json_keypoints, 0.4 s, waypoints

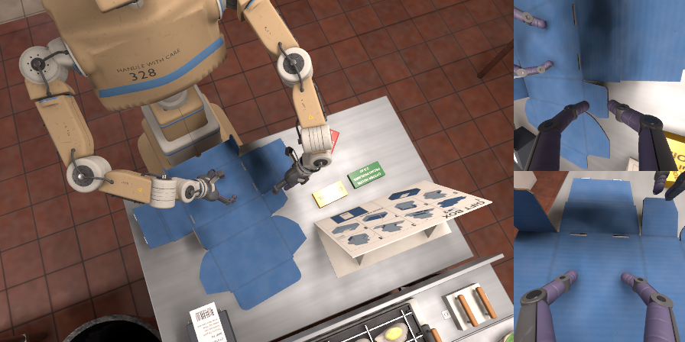R 422 20 838, 0 59 -81, 100 0 1, 65, tips 0 -41 146, 0 41 147. L 527 172 874, 0 -42 -91, 0 91 -42, 26, tips 0 20 145, 0 -23 146. Base. Camera 777 -81 2081, -27 16 -95, 48 88 1
{"right": {"points": [421.4, -50.3, 935.3, 379.1, 20.1, 837.9, 464.4, 20.2, 838.4], "thumb": [0.0, -41.2, 146.1], "index": [0.0, 40.8, 146.6]}, "left": {"points": [527.3, 222.6, 982.8, 526.7, 192.5, 864.5, 526.7, 151.0, 883.8], "thumb": [0.0, 19.5, 145.2], "index": [0.0, -22.8, 146.4]}, "base": [0.0, 0.0, 0.000]}

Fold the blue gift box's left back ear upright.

{"right": {"points": [420.1, -50.4, 924.8, 369.0, 18.5, 826.7, 470.9, 18.6, 826.6], "thumb": [0.0, -45.4, 146.1], "index": [0.0, 53.0, 147.6]}, "left": {"points": [528.0, 204.7, 964.7, 527.5, 176.4, 845.5, 527.5, 131.5, 866.4], "thumb": [0.0, 22.4, 145.7], "index": [0.0, -22.9, 146.2]}}
